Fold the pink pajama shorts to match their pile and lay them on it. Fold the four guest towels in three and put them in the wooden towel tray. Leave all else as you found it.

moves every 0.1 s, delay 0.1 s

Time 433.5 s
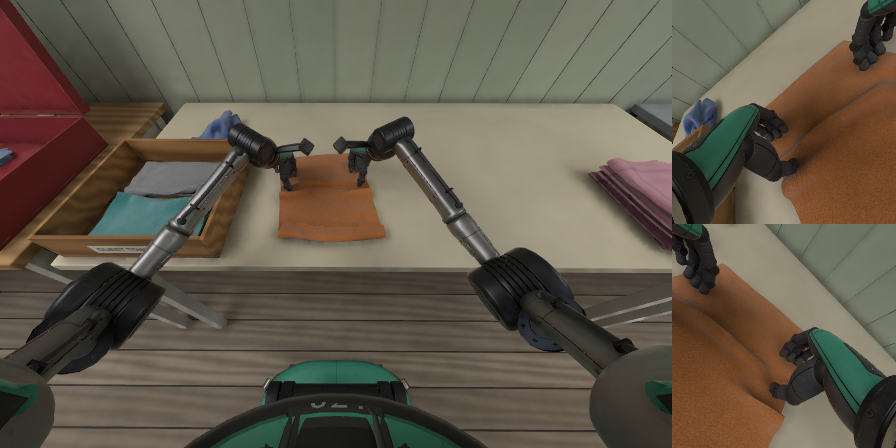C553 R514611374493600499477499597046t515516624i521578625m504577625r487577622l472579609e564580279 L467612369507600500496501400045t515483624i521422625m504424625r488423622l472421610e418581274 E500545

Rt500508499i500497500m500499500r500495500l500495500 Lt500490499i500505500m500502500r500505500l500505500
Rt501521496i500490499m500495499 Lt502476495i500512499m500506499
Rt503534491i500484497m500491498 Lt503463488i500517496m500510497l500503500
Rt504536487i499481496m500489498r500498500l500498500 Lt503468488i500517496m500511498r500504500l500504500
Rt502524490i499485496m500490498r500496500l500495500 Lt501485494m500509499r500505500l500506500
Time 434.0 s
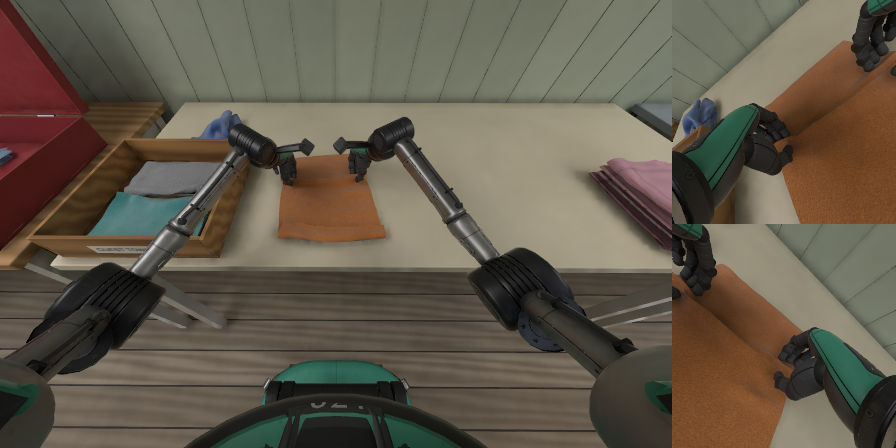C554 R514612374493600499477499597013t517541619i521566624m504571623r487572622l472575609e564580279 L467612369507600500496500400008t517456618i521435623m504431623r488428621l472426610e418581274 E500545

Rt500507499i500492499m500493500r500494500l500493500 L499503499t500499501i500506500m500505501r500506500l500506500
R501504499t499498502i500495499m500497500r500494500l500494500 Lt499504503i500503501m500503501r500506500l500505500
Rt499495503i500496500m500498501r500495500l500495500 L499504500t499506503i500502500r500505500l500505500
R500505499t499493503i500497500r500496500l500496500 Lt499506503i500501500r500504500l500504500
Rt499493503i500499500m500499501r500497500 Lt499506502r500503500
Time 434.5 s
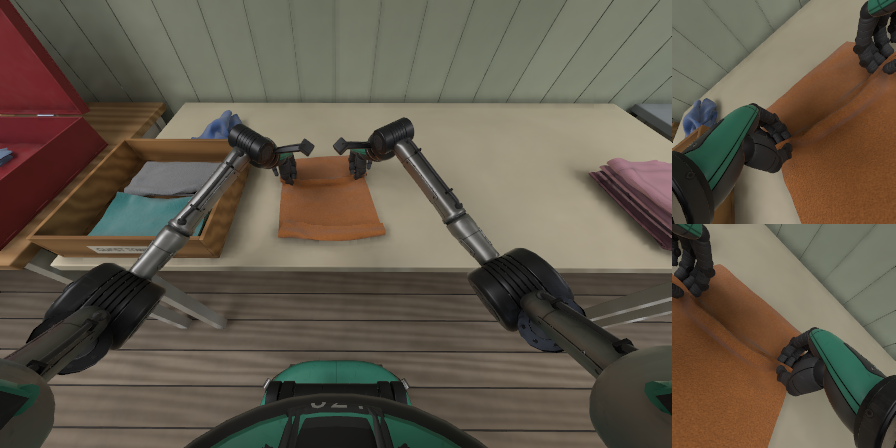C553 R514612374493600500477499597006t517544620i521564624m504565624r488564622l472566609e564580279 L467612369507600501496501400008t516459621i521437624m504435624r488436621l472435610e418581274 E500545

Rt499492503i500501500m500500501r500499500l501500500 Lt499506502i500499501m500500501r499500500l500499500
Rt499489503i500503501m500502501r500504500l500504500 Lt499510502i500496501m500498501r500496500l500496500
R501506499t499487503i500505501m500503501r500506500l500506500 L500505499t499512502i500495501m500496501r500494500l500493500
Rt499488502m500504501r500506500l500505500 Lt499511502i500494501r500494500
Rt499488502i500504501r500504500 Lt500509502i500495501m499496502
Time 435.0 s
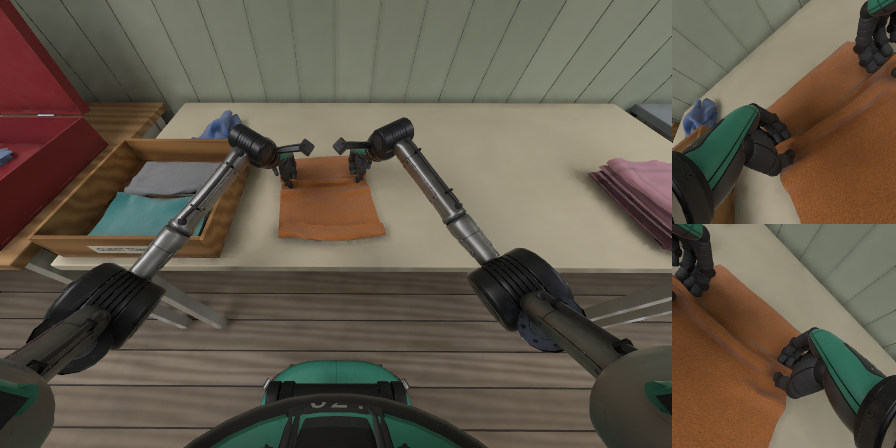C553 R514612374493600500477499597018t516533623i521566625m504566624r488567622l472569609e564580279 L467612369507600501496501400020t515469623i521435625m505434624r488433621l472431610e418581274 E500545

R501506500t499489502i501503501m500503502 L499505500t500508502i500495501
Rt499490502i501503501m499503502r500501500 L499505500t500508502m499497502
R500506499t499497501i500499500m499500501r500497500l500498500 L499505500t500502501i500501500m500500501r500503500l500503500
R500506499t500504499i500497499r500493500l500494500 L499505500t501492498i500504499m500501500r500506500l500506500
Rt501514497i500492498m500497499 Lt501482495i500509498m500504499r500506500
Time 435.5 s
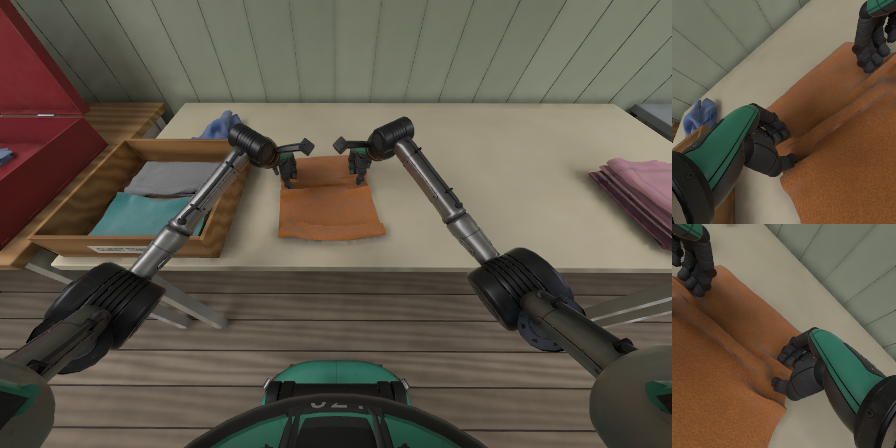C553 R514611374493600499477499597026t515527624i521568626m504568625r488568622l472569609e564580279 L467611369507600500496501400027t515474625i521432625m504433625r487432621l472431610e418581274 E500545

R501506500t502520494i500490497m501495498 Lt502476492i500511497m500506498
R501505500t502521493i499490497m501494498r500498500 L499504500t502479493i500511497r500502500l501502500
Rt503525488i499486495m500492498r500498500l500498500 Lt503478489i499514495m500507498r500502500l501502500
R501504499499500500500t503523489i499485495m500493498 Lt503477489i499515495m500508498r500502500l500502500
Rt503523488i499484495m500493498r500498500l500498500 Lt503476488i499516495r500503500l500502500
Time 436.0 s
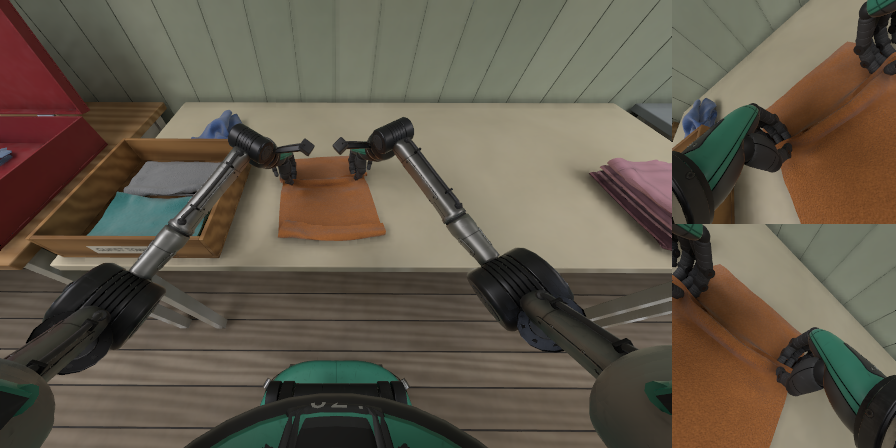C554 R514612374493600499477499597003t516543620i521561623m504562623r488562621l472564609e564580279 L467612369507600500495501400004t516457620i521439624m504438623r487438621l473436610e418581274 E500545

Rt503524487i499483494m500492498r500498500l500498500 L499504500t503476487i500517494m501508498l500502500
R501505499r500497500l500497500 Lm501509497r500503500l500503500
Ri500482494m500491498r500497500l500497500 Lt503476487i499518493r500503500l500503500
Rt504525486i500481493m501491497 Lt503475486i498519493m500509497
Rt504526486m501491497r500498500l500498500 Lt503474486m500509497
Rt504527485i499481492m501491497r500498500 Lm500509497l500501500
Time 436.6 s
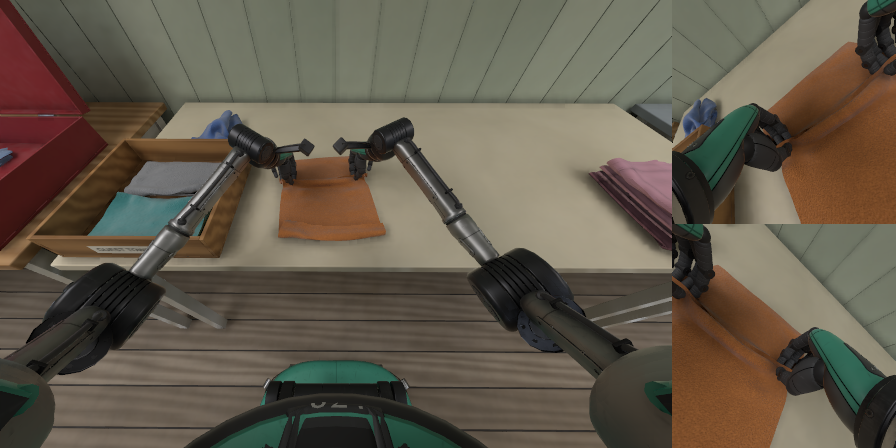C553 R514612374493600500476499597002t516543621i521560624m504560624r488558621l472559609e564580279 L467612369507600501495501400002t516457621i521439625m504440624r487442622l472441610e418581274 E500545

R501506499r500498500l500498500 Lt504473485i499520492r500502500l500501500
Rt503528485 Lm500510496l500502500
Rm500490496
Ri499480492 L499505500
Rr500498500
Rt503528484
Rm500489496l500499500
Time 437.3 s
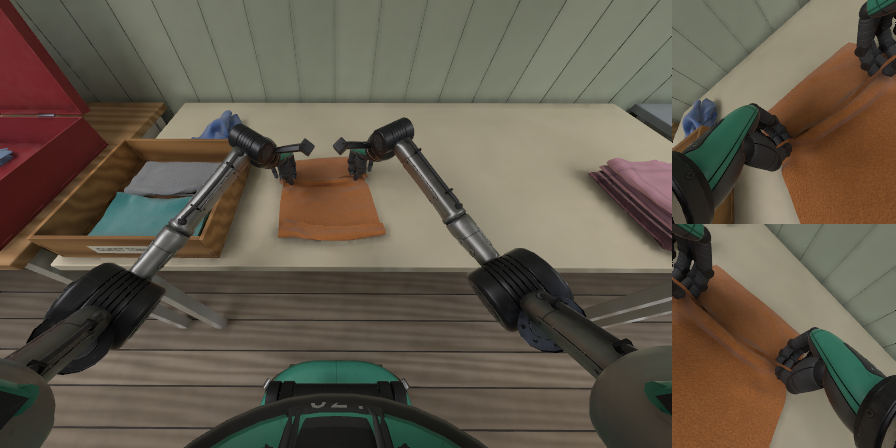C553 R514612374493600500477499597001t518543622i524559625m505560624r487556622l472557609e564580279 L467612369507600501495501400002t516457621i520439625m503440624r487444622l472443610e418581274 E500545

R501506499i496480492
Lt504472485
R501504499t503529484r500498500 L499504500
R502497499i498479491l501499500 L499496499i500521492
R503488499498500500500 L499487499r500501500
R503475499499500500500t505530483m501489496 L500474499m501510497
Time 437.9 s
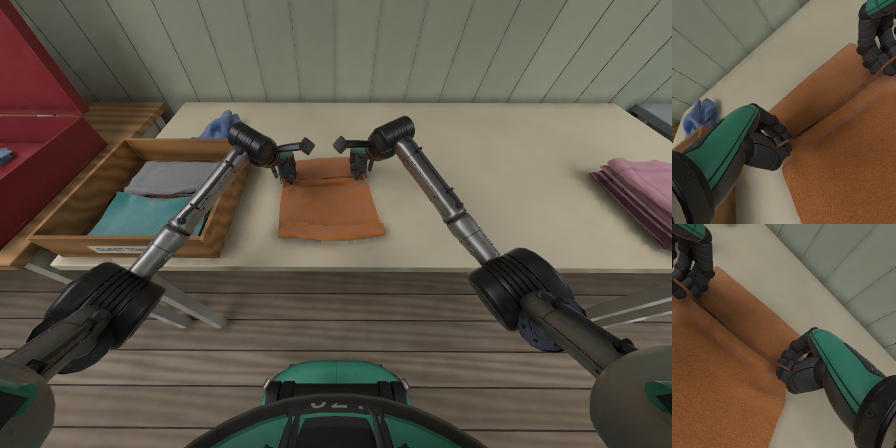C554 R514611373493600499476500597001t514543622i516559625m504559625r487554622l472556609e564580278 L468610368507600500495500400002t515457621i520439625m503440624r487444622l472443610e418581274 E500545

R504464498t506530483 L500464498501500500500t504472484i500522491r500501500l500501500
R504460496503501500500 L501461497503500500500t504471484r500501500
R504460494505502501500i504479492 L501461497505501500500m501511495r500502500
R504461494506502501500 L501461497506502500500i499522491l500501500
R504461494506502501500t505531483m500489495r500499499 L502461497506502500500
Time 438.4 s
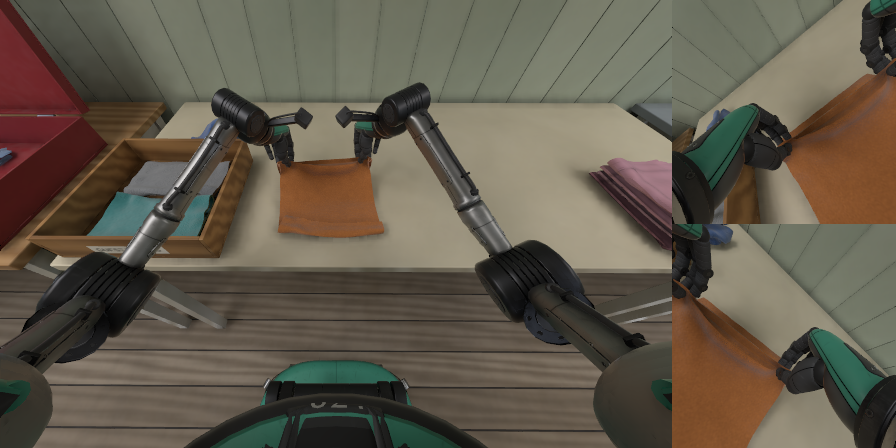C554 R515593372492600503478495597001t516542622i519559625m505559625r487554622l473555609e566578280 L468592368507600505495505400001t516457622i521439625m504441625r487446622l472444610e417578277 E500545

R503461493505502501500i499478491l500499500 L503461497506502500500
R503461493505502502500r500499500 L504462496505501500500i500523491
R503461494506502502500t503532482m500488495r500498500 L504461497506501499500
R503462495506501501500l500499500 L504462498506502499500
R503463497506501501500t503533481 L503462499506502500500t504470483l500501500
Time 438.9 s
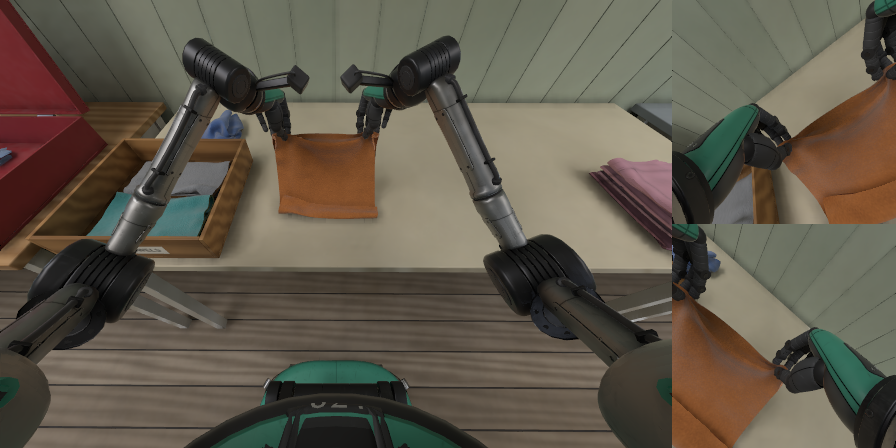C554 R517572369490598515482484597000t518542623i527555625m503559625r487552622l473554609e569575281 L470572367509598516492517402001t516457622i520439626m503441625r487447622l472444610e416574280 E500545

R503462499506501501500l500499500 L504463499506502500500
R504463500505501501500l500499500 L504463501506501499500e500486510
R504462501506501501500 L504462502506501499500m501511495
R504463502506501501500 L503462504506501499500i500524490
R504463504506501501500t502533481r500499500 L504463505506502499500
